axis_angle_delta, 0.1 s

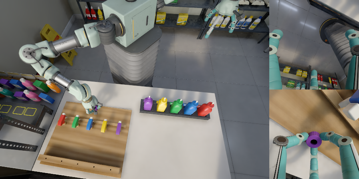R 151 -510 28, 0 0 -100, -68 -74 0, 29, tips 0 -23 145, 19 11 145, -20 11 145. L 451 199 415, 0 0 -100, 0 -100 0, 142, tips 0 82 147, 71 -41 147, -71 -41 147. Base. Camera 581 -548 879, -34 34 -88, 72 69 -1

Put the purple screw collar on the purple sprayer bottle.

right position: 1.9 1.6 4.4; rotation: 0.01 0.01 1.00 8.5; gripper: 1.4; thumb: 0.0 1.3 -0.6; index: -1.7 -1.0 -0.9; middle: 1.8 -1.0 -0.9
left position: 0.0 0.0 0.0; rotation: -0.90 -0.42 -0.15 0.1
base: 0.0 0.0 0.0
